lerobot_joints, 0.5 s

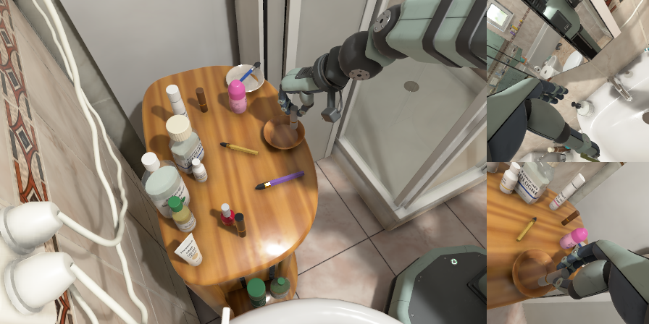R joints 135 18 -70 110 -27 5 23, 308 -632 87, -1 0 -100, 37 -93 -1, 9, tips 13 28 104, 21 50 105, 5 49 105, -8 36 47. L joints 150 -11 46 64 54 -40 -12, 562 -21 333, 0 0 -100, -100 0 0, 81, tips 13 10 103, 18 -89 104, 3 -89 105, -11 -90 102. Torso joints 666. Camera 615 -310 640, -24 -44 -86, -82 57 -6
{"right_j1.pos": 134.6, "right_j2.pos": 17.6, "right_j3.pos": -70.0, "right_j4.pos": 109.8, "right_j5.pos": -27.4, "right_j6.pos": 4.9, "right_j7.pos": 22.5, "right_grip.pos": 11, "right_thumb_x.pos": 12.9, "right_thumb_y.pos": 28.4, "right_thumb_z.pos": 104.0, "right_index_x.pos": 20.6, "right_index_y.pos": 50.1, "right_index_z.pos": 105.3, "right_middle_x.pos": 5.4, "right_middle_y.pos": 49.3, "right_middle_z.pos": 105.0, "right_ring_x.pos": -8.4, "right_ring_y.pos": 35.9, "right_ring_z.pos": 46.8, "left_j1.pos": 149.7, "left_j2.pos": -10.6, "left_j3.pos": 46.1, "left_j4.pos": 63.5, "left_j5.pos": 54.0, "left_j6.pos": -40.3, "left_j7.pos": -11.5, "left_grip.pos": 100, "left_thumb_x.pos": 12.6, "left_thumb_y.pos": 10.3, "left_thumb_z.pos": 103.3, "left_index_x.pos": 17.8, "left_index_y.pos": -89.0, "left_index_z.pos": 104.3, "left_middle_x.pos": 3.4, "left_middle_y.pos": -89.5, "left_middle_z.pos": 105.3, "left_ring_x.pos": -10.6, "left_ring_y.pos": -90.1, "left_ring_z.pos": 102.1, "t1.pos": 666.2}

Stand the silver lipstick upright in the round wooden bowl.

{"right_j1.pos": 133.3, "right_j2.pos": 18.4, "right_j3.pos": -68.6, "right_j4.pos": 109.9, "right_j5.pos": -26.6, "right_j6.pos": 6.7, "right_j7.pos": 23.0, "right_grip.pos": 0, "right_thumb_x.pos": 13.7, "right_thumb_y.pos": 38.0, "right_thumb_z.pos": 101.0, "right_index_x.pos": 19.2, "right_index_y.pos": 44.7, "right_index_z.pos": 103.3, "right_middle_x.pos": 5.2, "right_middle_y.pos": 45.6, "right_middle_z.pos": 103.1, "right_ring_x.pos": -8.3, "right_ring_y.pos": 35.5, "right_ring_z.pos": 47.2, "left_j1.pos": 149.8, "left_j2.pos": -10.5, "left_j3.pos": 46.2, "left_j4.pos": 63.6, "left_j5.pos": 54.0, "left_j6.pos": -40.3, "left_j7.pos": -11.5, "left_grip.pos": 100, "left_thumb_x.pos": 12.6, "left_thumb_y.pos": 10.3, "left_thumb_z.pos": 103.3, "left_index_x.pos": 17.8, "left_index_y.pos": -89.0, "left_index_z.pos": 104.3, "left_middle_x.pos": 3.4, "left_middle_y.pos": -89.5, "left_middle_z.pos": 105.3, "left_ring_x.pos": -10.6, "left_ring_y.pos": -90.1, "left_ring_z.pos": 102.1, "t1.pos": 666.2}
